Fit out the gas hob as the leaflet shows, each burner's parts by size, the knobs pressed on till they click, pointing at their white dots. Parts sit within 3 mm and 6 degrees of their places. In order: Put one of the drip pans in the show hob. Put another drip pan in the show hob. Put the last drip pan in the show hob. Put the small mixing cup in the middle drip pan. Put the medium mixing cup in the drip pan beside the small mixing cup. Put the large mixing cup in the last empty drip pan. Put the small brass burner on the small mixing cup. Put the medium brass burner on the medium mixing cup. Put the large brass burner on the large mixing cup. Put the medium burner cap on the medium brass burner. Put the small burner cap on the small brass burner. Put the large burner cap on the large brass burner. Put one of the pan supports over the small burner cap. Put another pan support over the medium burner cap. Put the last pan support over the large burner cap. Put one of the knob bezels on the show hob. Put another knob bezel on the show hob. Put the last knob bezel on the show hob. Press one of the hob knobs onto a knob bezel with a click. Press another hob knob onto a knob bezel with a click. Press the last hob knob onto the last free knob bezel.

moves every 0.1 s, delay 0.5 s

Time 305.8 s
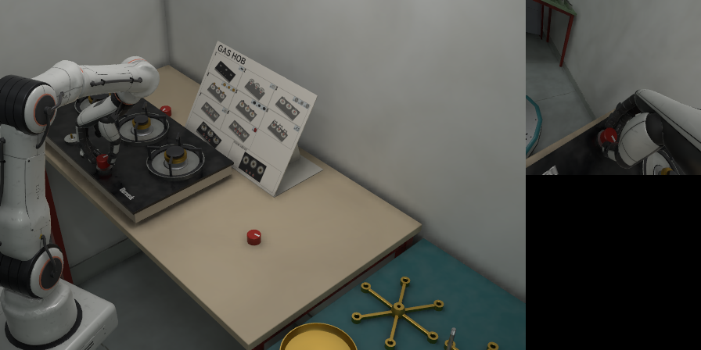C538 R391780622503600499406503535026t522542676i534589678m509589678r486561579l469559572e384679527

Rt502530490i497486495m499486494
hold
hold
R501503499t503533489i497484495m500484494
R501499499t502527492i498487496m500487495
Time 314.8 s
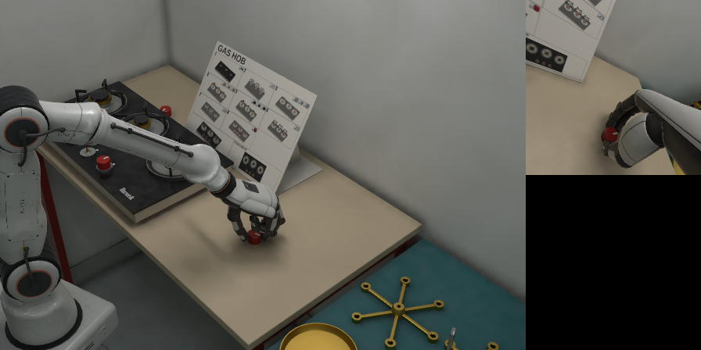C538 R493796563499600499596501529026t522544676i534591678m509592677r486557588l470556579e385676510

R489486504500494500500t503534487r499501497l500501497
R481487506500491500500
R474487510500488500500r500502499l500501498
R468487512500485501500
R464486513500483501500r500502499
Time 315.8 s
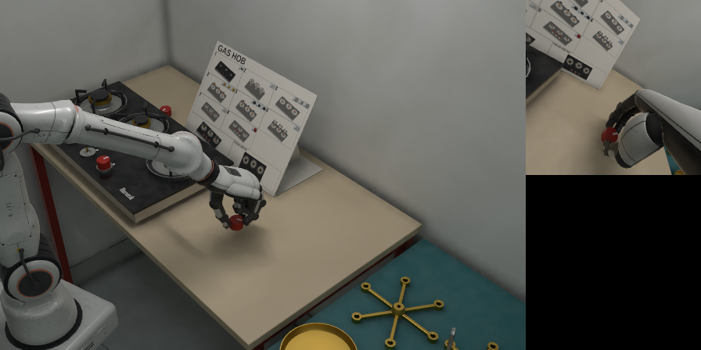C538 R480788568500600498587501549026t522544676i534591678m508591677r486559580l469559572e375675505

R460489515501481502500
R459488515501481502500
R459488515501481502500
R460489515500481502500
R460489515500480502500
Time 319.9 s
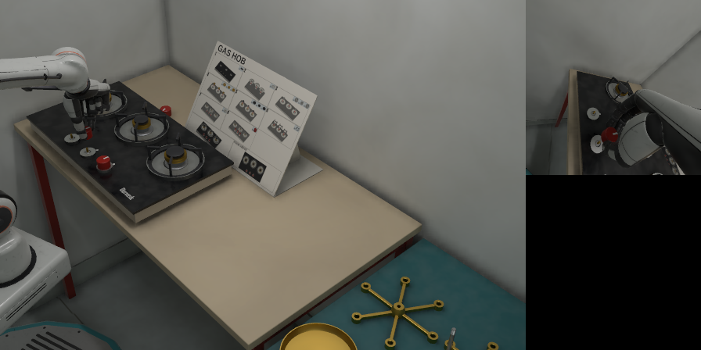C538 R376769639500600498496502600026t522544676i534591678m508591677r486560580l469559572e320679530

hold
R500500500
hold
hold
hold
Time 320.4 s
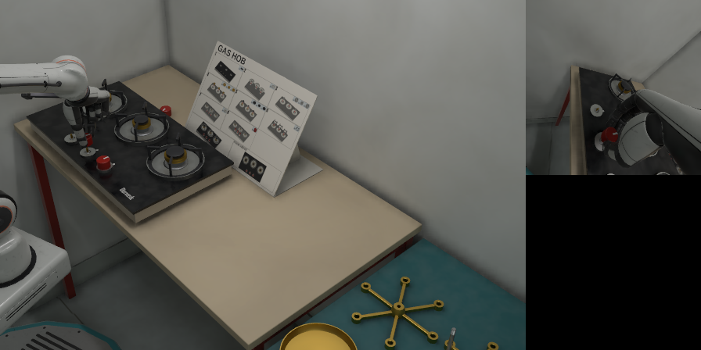C538 R376774638501600498496502600026t522544676i534591678m508591677r486560580l469559572e320679530

hold
R501500500
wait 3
R501501499
R501503499500499500500
R501505498499498500500
R500505499
R500505500500500500500
R500505500
R501505499
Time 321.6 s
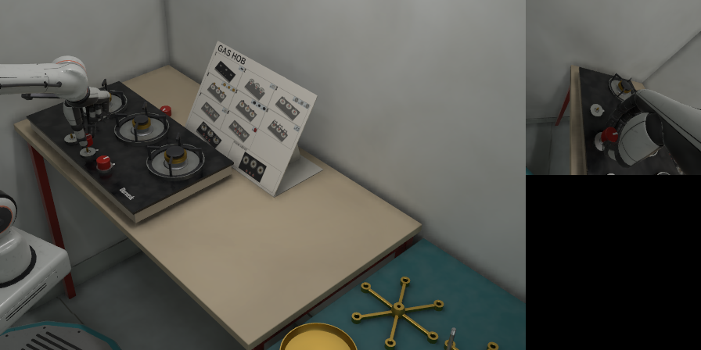C538 R376774638501600498496502600026t522544676i534591678m508591677r486560580l469559572e320679530

R501505499
R500505500
R500506500
R501506500
R501505500
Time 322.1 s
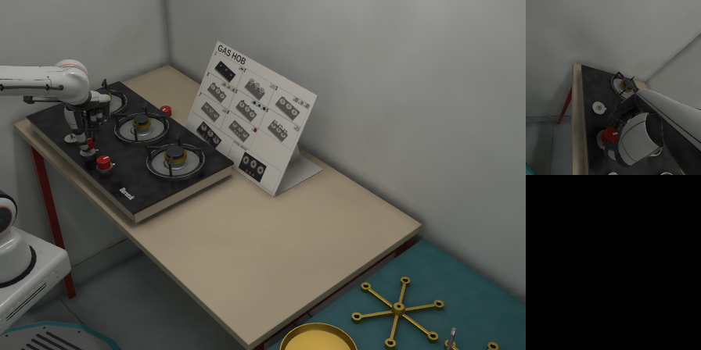C538 R376777638501600497495503600026t522544676i534591678m508591677r486560580l469559572e321678532

R501505500
R501507500
R501509499
R501511499
hold
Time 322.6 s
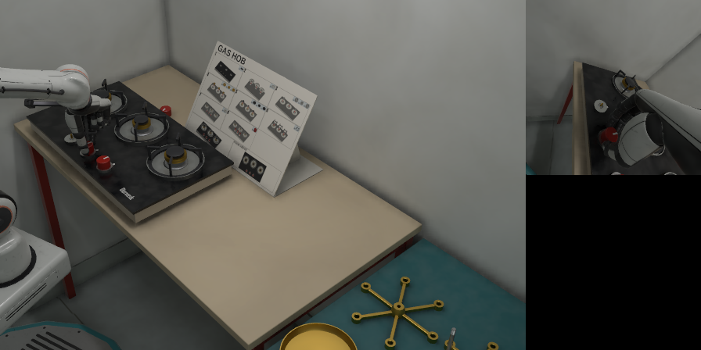C538 R376780638501600497495503600026t522544676i534591678m508591677r486560580l469559572e322678532

hold
R501505500
R501501500t502527492i498488497m500488496
R501501499t501509498i499496499m500496499
R501501499t500499500i500501500m500500499
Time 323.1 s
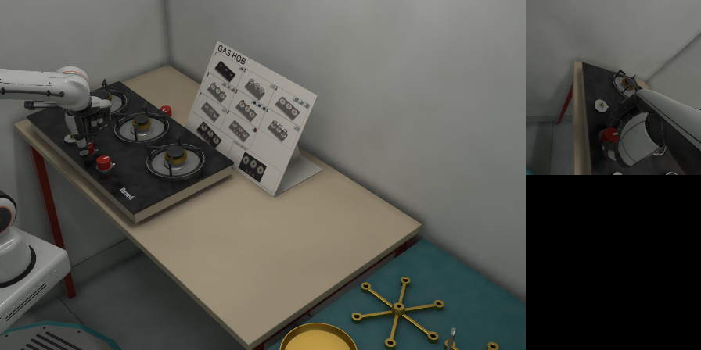C538 R376781638501600498495502600025t522543676i534590677m508590677r486560580l469559572e322678533

Rt500499500m500501500
Rt500499500i500501500m500501500
Rt500498500i500502500m500502500
Rt500495500i500504500m500504500r500499502l500499502
Rt499495500i499505500m500505500r500496504
Rr500498508l500499506
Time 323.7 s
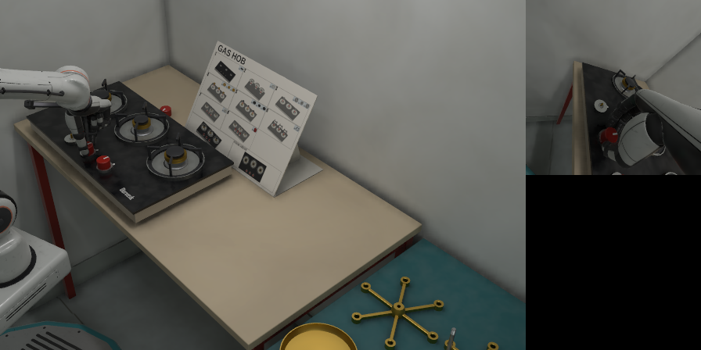C538 R376781638501600498495502600028t522542676i534591678m509591677r486560580l469559572e322678532

Ri500501500m500501500r500499506l502496506
Rr500500504l501498508
Rr500500503
Rr500500503l500501504
Rr500500503l501500502
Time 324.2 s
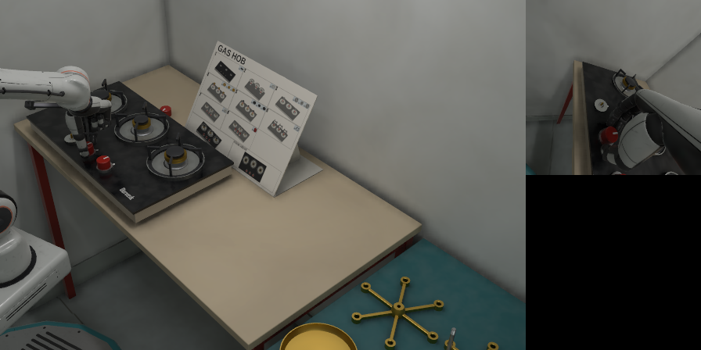C538 R376781638501600497495503600039t522536676i534597678m509597677r486557583l468558574e322678533

Rr500500503
R500498500r500500503l501499501
R500490500
R501480501t500498500i500502500m500502500
R504473506500504500500
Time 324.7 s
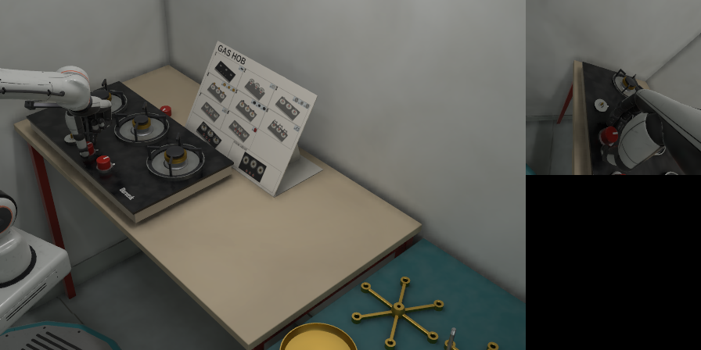C538 R376781638501600497495503600040t521536676i534597678m509597677r486557591l469556584e322678533

R508471512500510500500
R513475520500516500500
R517482527500520500500
R519488531500522500500
R519491531500523500500
R518493531501523500500
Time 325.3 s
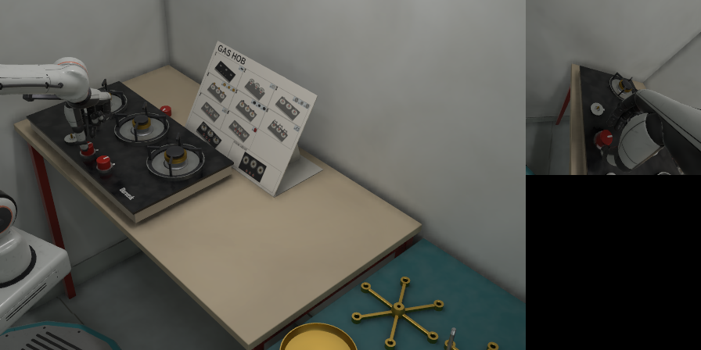C538 R377774639501600498497502600043t521534676i534599678m509599677r486557594l470555585e321679531

R518495530501523499500
R519496530501523498500
R519497531501523498500
R519499531500523498500
R520500531500523499500
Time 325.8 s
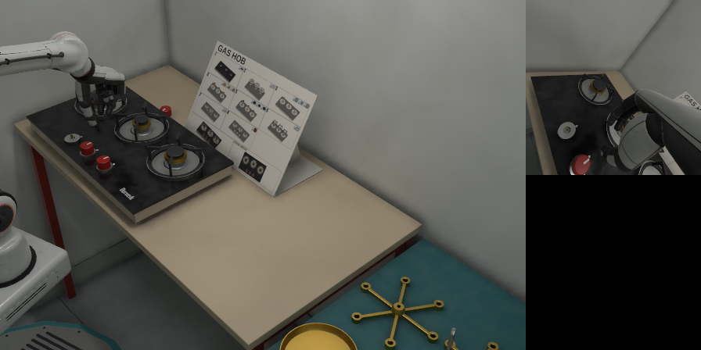C538 R386764653499600497534504594044t521534676i534599678m509599677r486557594l470555585e328677536

R520500531501523499500
R519500531500523498500
R519501530500523498500
R519503531500523499500
R519506531500523499500
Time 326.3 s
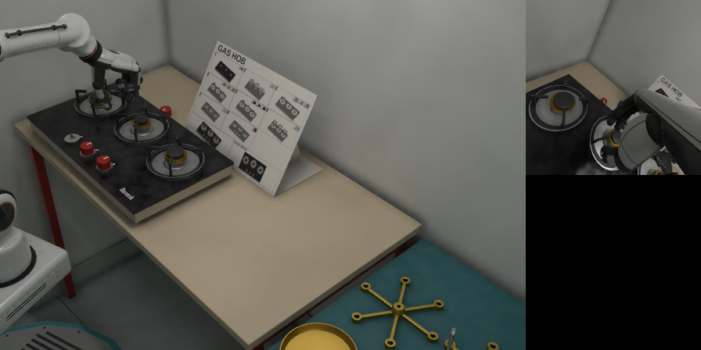C538 R396762670498600498571503570044t521534676i534599678m509599677r486557594l470555585e337675552

R519509531500523499500
R518513529500522499500
R518517528500522500500
R517522528500521500500
R516526525499519499500
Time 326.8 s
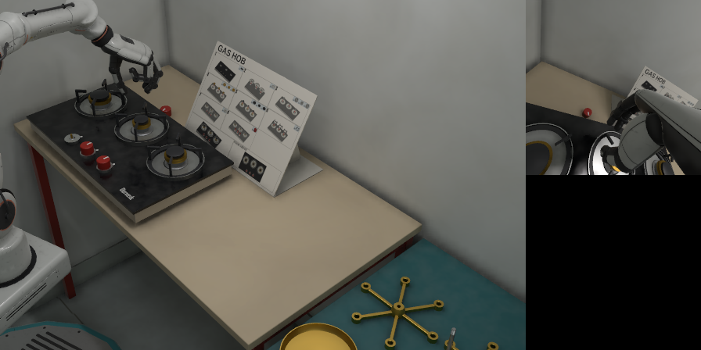C538 R407762687498600499594502533044t521534676i534599678m509599677r486557594l470555585e345680576

R513530520499515499500
R510531516500512500500
R506527510501508500500
R504522505500504500500
R502515501
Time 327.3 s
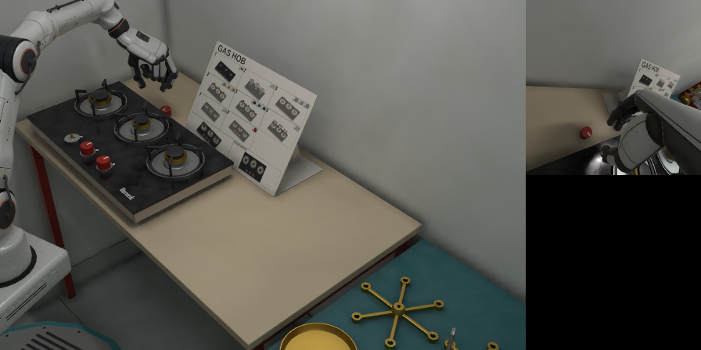C538 R417770704498600500600502491044t521534676i534599678m509599677r486557594l470555585e353696604

R501510500
R500505499501500500500
hold
R500500499
R500499499
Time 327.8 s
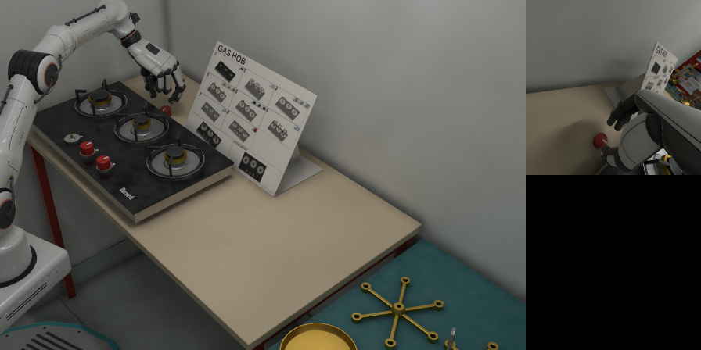C538 R422784712499600500595501470044t521534676i534599678m509599677r486557594l470555585e358713619

hold
hold
hold
hold
R500498498
hold
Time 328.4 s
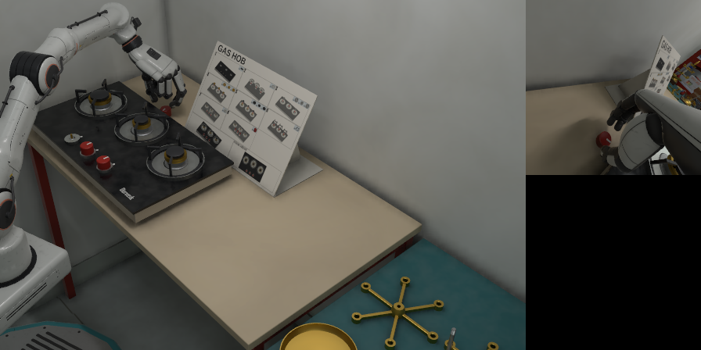C538 R422788713499600500595501470044t521534676i534599678m509599677r486557594l470555585e358713619

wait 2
R500504499
R500508499
R500512499
R501513499
R501511499
R500509498
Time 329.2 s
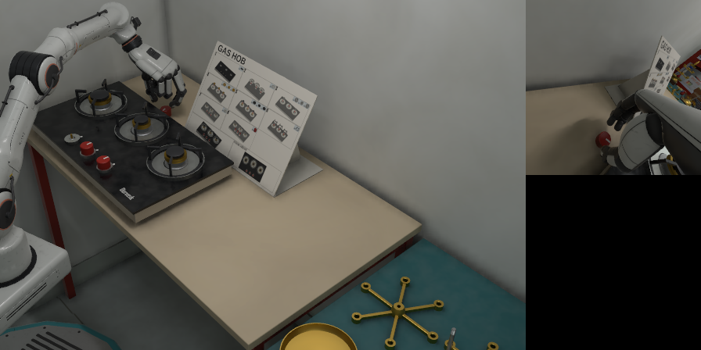C538 R422788712499600500595501470044t521534676i534599678m509599677r486557594l470555585e358713619

R500506498
R500503499
hold
Rt500502500i500498500m500499500
Rt500508500i500492500m500493500
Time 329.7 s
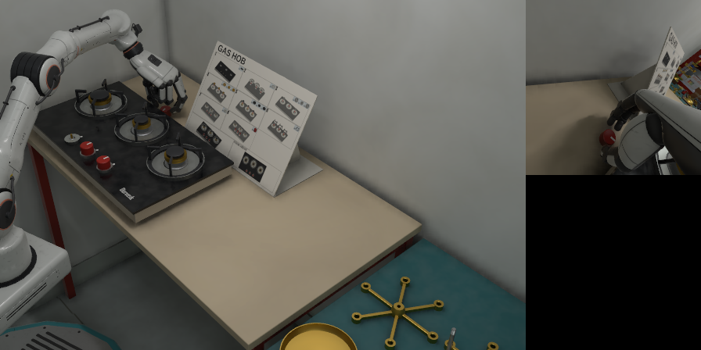C538 R423794712499600500595501470044t521534676i534599678m509599677r486557594l470555585e358714620

Rt500512500i500488500m500489500
Rt500511500i500489500m500489500
Rt500502500i499499500m500500499
Rt502516495i498495497m500495497r500500497l500501497
Rt503530489i498488495m500489494r500500496l501500496
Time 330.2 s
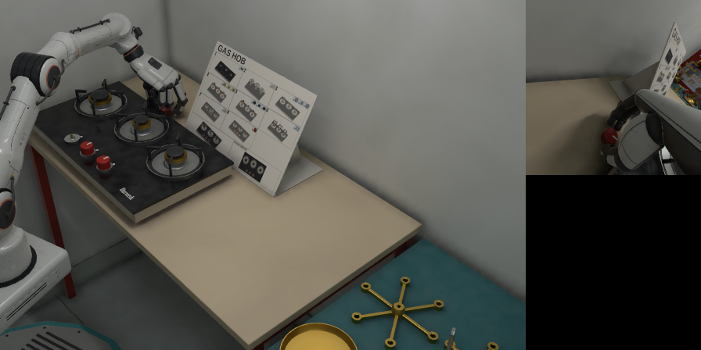C538 R422796712499600500595501470044t521534676i534599678m509599677r486557594l470555585e358714620

Rt503534487i498484494m499485494r500500496l501501496
Rt503531488i498483494r500500496l501501496
Rt503532488i497481494m499482493r500500496l501501496
Rr500501496
Rr500501496l500501497
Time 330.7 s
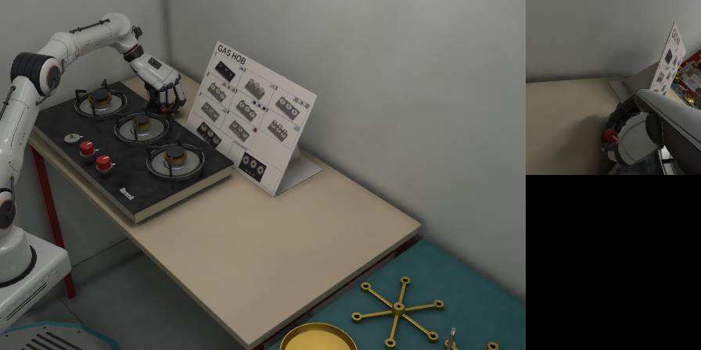C538 R422796712499600500595501470028t521542677i533591678m509592677r486557593l470555584e358714620

hold
R500498499t503533488r499501496l500501497
R500491499
R499483498r499501497l500501497
R498474497500498500500
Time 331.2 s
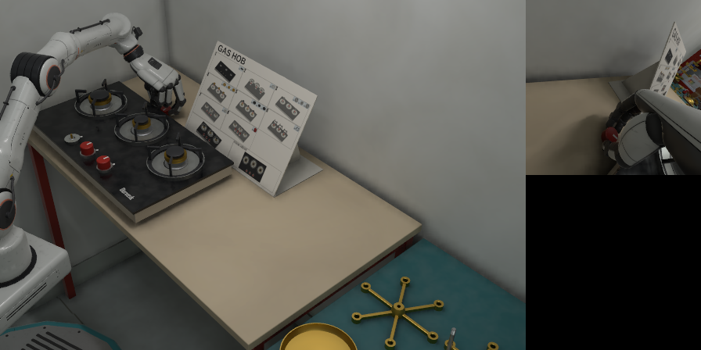C538 R422796712499600500595501470026t522544676i534591677m508591677r486557586l471557577e358714620

R497467496500495500500r500502499l500501499
R493462492500491500500
R489460488500487500500
R486461485500482500500t502533488r499502499
R483465482500478500500
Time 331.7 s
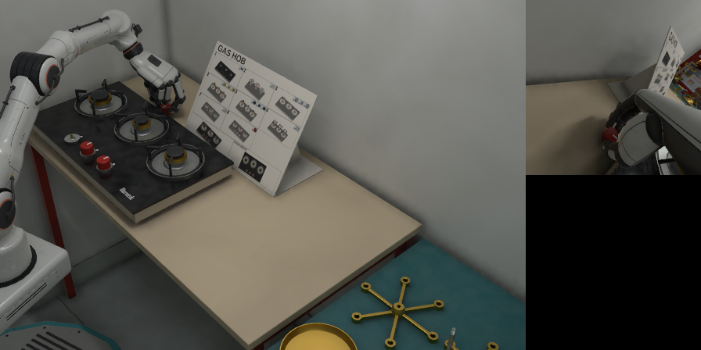C538 R422792712499600500595501470026t522544676i534591678m508591677r486558581l470558573e358713619

R481471480500475500500
R480477479501474500500
R480484479501474501500
R480487479500473501500
R479491479500473501500
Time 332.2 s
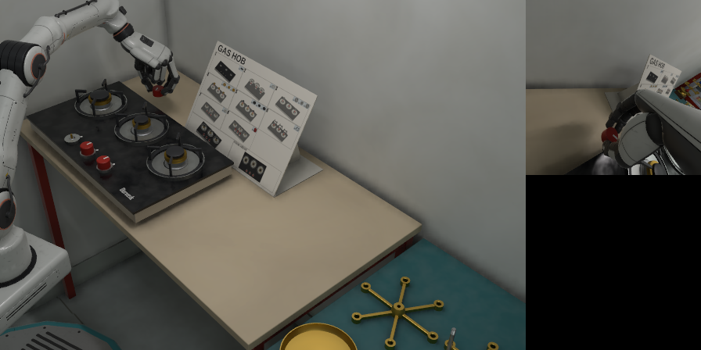C538 R418773708499600500600501491026t522544676i534591678m508591677r486560580l469559572e354699607

R478494478501473501500
R479499478501473501500
R480501479500472501500
R479503479500472501500
R479503479500473501500
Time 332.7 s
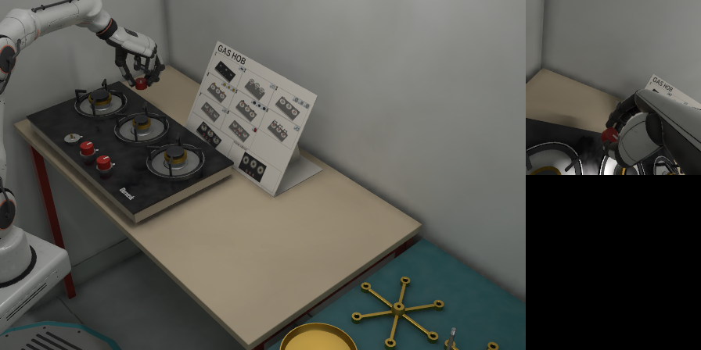C538 R406762697499600499592501540026t521544676i534591678m508591677r485561579l469559572e347682583

R480504480500474502500
R481504480500475502500
R481504481501475502500
R481504481500475502500
R480505481500474502500
